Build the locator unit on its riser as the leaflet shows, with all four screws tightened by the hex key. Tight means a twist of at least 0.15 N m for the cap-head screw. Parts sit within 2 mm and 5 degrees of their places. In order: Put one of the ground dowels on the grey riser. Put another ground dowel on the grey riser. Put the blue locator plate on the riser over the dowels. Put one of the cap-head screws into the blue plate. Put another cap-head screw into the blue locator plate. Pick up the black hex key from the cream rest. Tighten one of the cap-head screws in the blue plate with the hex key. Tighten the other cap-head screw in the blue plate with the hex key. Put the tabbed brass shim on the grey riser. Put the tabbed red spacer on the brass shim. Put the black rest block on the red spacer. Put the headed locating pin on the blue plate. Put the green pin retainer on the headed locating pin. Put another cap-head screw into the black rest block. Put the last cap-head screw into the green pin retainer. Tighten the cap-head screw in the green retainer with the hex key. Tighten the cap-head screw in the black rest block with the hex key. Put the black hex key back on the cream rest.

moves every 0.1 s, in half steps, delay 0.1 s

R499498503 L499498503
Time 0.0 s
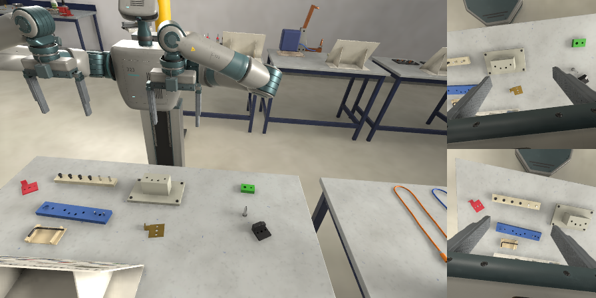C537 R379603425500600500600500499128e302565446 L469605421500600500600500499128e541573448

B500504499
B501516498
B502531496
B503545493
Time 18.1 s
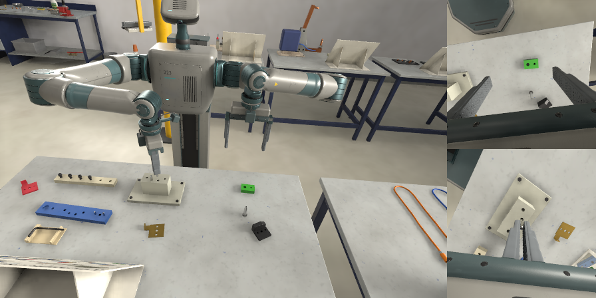C537 R450652412500600500539500408007e366582430 L529633430500600500600500495128e606581463

R498530501
R498528501
R499522503
R499520503
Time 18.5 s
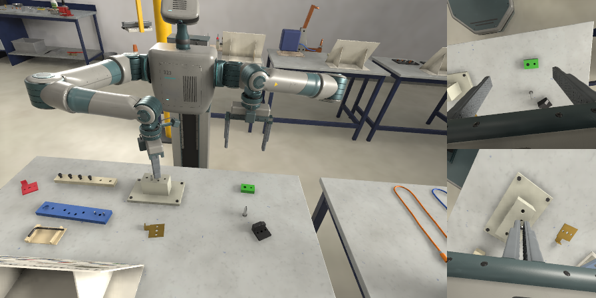C537 R450657412500600500539500408007e366585430 L529633430500600500600500495128e606581463

R499520503
R496520502
hold
hold
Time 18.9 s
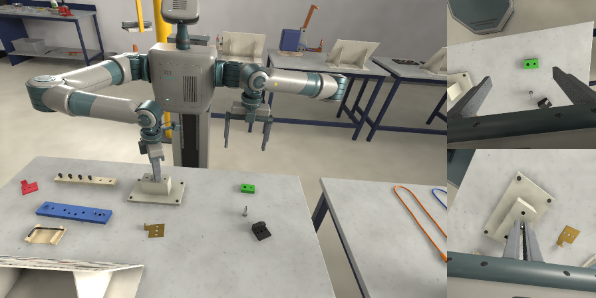C537 R450660412500600500540500408007e366587429 L529633430500600500600500495128e606581463

hold
R499500503500500500540
R499500503500500500540
R499500503500500500540
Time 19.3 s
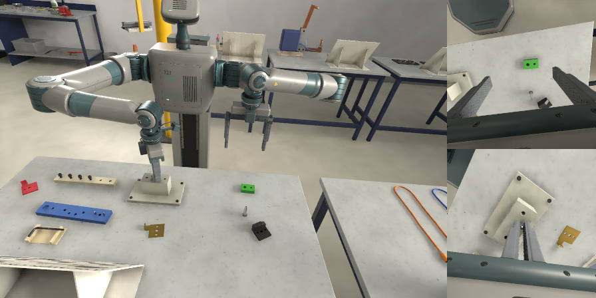C537 R450661412500600500540500408025e366588429 L530633430500600500600500495128e606581463

R499498503500500500532
hold
hold
R496494502
R496476502
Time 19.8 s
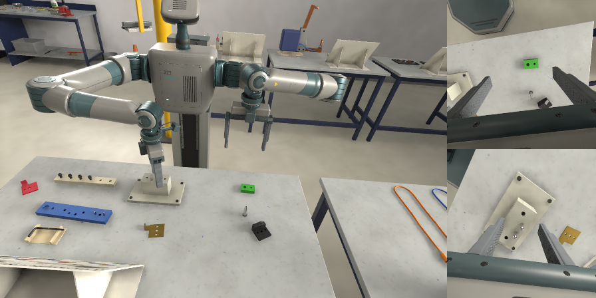C537 R450661412500600500540500408072e366588429 L529633430500600500600500495128e606581463

R491456500500502500500
R467442490500506500500
R438444479500512500500
R405466467500518500500
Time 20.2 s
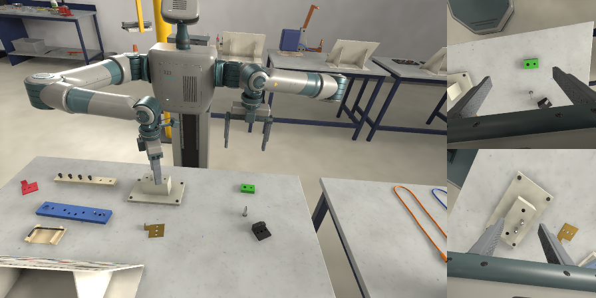C537 R448655411500600500539500408072e365585430 L530633430500600500600500495128e606581463

R385492461500522500500
R374514457500526500500e413512540
R372524457500528500500e416514543
R373528455498530501500
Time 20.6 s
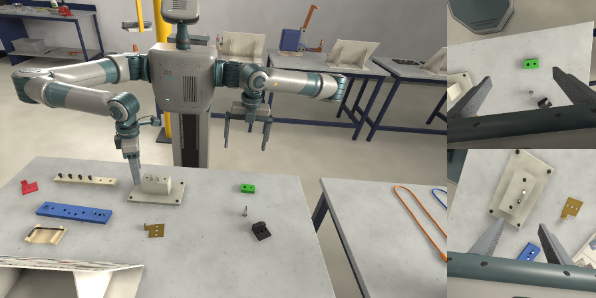C537 R432652405500600500528500404072e352584436 L529633430500600500600500495128e606581463

R374528457498530501500
R374528457498530501500
R374528457500530500500
R374530457501530502500
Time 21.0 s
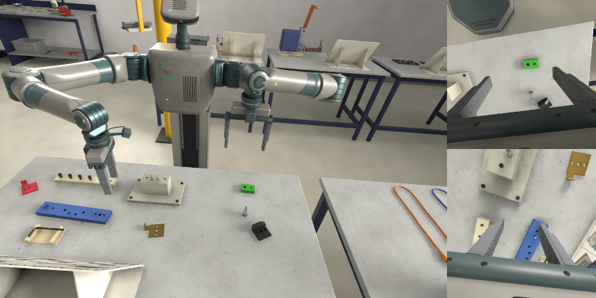C537 R411657397501600500511500401072e339587443 L529633430500600500600500495128e606581463

R374530457501528502500
R384532459499522503500
R397536464498518501500
R426538476498512501500
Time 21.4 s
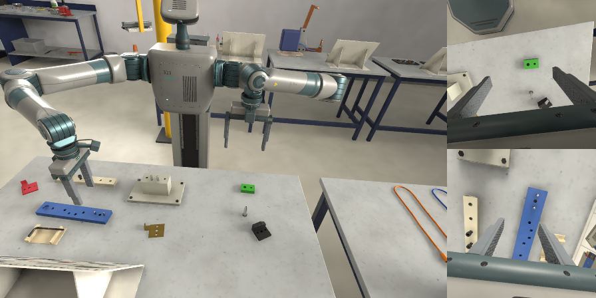C537 R390662389500600501494501400072e330591450 L529633430500600500600500495128e606581463

R452538486498508501500
R478524494e500506500
hold
R498502501
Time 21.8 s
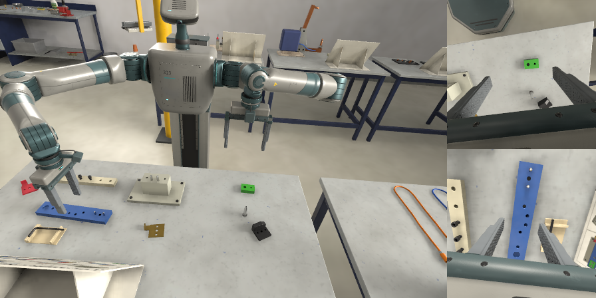C537 R380669385500600500489500401072e327594452 L529633430500600500600500495128e606581463

hold
hold
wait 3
R503498501
hold
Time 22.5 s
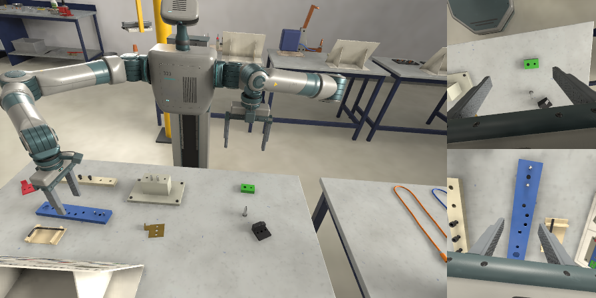C537 R380669385500600500489500401072e327594452 L529633430500600500600500495128e606582463

hold
hold
R501518502
R501538502
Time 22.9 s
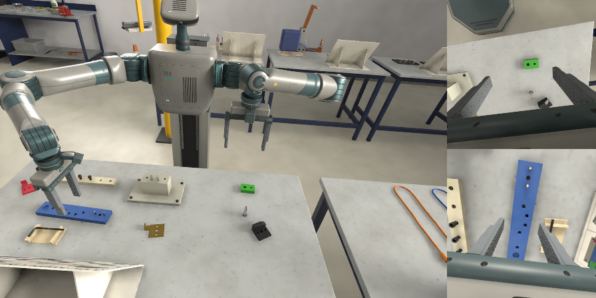C537 R380669385500600500489500401072e327594452 L529633430500600500600500495128e606582463

R501554502
R501556502
R501548502
R501536502
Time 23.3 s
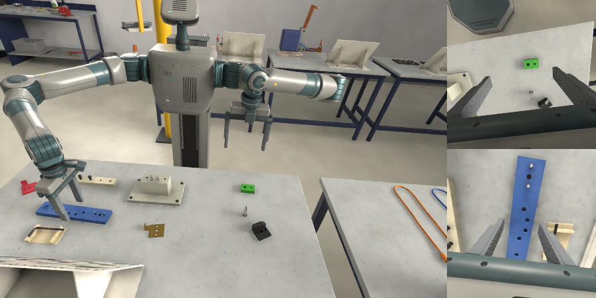C537 R381678385500600500489500401072e328597451 L529633430500600500600500495128e606582463

R501520502
hold
hold
hold
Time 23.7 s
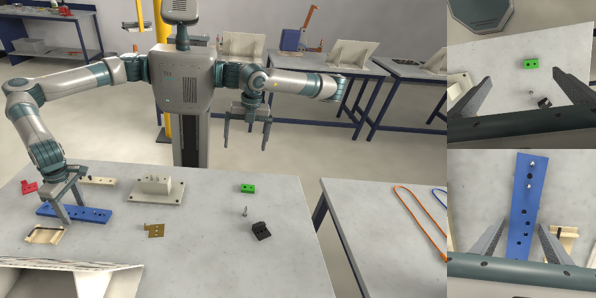C537 R381682385500600500489500401072e328600451 L529633430500600500600500495128e606582463

R499498503500500500460
R499498503500500500460
R499498503500500500460
R499498503500500500490
R499496503500500500490
